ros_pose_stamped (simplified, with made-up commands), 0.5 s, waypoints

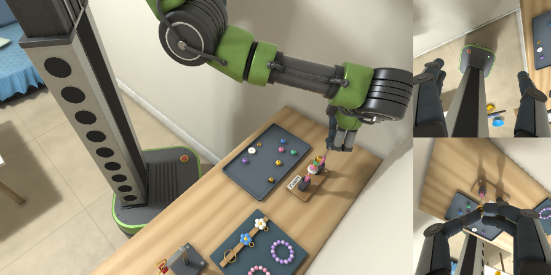R 557 -366 156, 2 3 -100, -24 -97 -4, 1, tips 0 -10 130, 12 10 132, -12 6 130. L 319 23 255, 2 -2 -100, 18 -98 2, 126, tips 0 75 145, 12 -74 147, -12 -74 147. Base. Camera 202 -733 669, 6 64 -77, 99 -13 -3
right_pose: {position: {x: 0.5566, y: -0.3657, z: 0.1562}, orientation: {x: -0.992, y: 0.123, z: -0.009, w: 0.018}}
right_gripper: {position: 0.0011}
right_thumb: {thumb_x: 0.0000, thumb_y: -0.0103, thumb_z: 0.1299}
right_index: {index_x: 0.0115, index_y: 0.0097, index_z: 0.1317}
right_middle: {middle_x: -0.0115, middle_y: 0.0060, middle_z: 0.1297}
left_pose: {position: {x: 0.3186, y: 0.0232, z: 0.2553}, orientation: {x: 0.996, y: 0.089, z: 0.011, w: 0.009}}
left_gripper: {position: 0.1261}
left_thumb: {thumb_x: 0.0000, thumb_y: 0.0752, thumb_z: 0.1454}
left_index: {index_x: 0.0115, index_y: -0.0741, index_z: 0.1465}
left_middle: {middle_x: -0.0115, middle_y: -0.0741, middle_z: 0.1465}
base: {forward: 0.0000, left: 0.0000, turn_left: 0.000}

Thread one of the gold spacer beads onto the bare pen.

right_pose: {position: {x: 0.5566, y: -0.3657, z: 0.1262}, orientation: {x: -0.992, y: 0.123, z: -0.005, w: 0.023}}
right_gripper: {position: 0.0000}
right_thumb: {thumb_x: 0.0000, thumb_y: -0.0070, thumb_z: 0.1274}
right_index: {index_x: 0.0115, index_y: 0.0041, index_z: 0.1288}
right_middle: {middle_x: -0.0115, middle_y: 0.0065, middle_z: 0.1304}
left_pose: {position: {x: 0.3187, y: 0.0238, z: 0.2547}, orientation: {x: 0.996, y: 0.090, z: 0.010, w: 0.009}}
base: {forward: -0.0003, left: 0.0001, turn_left: 0.000}
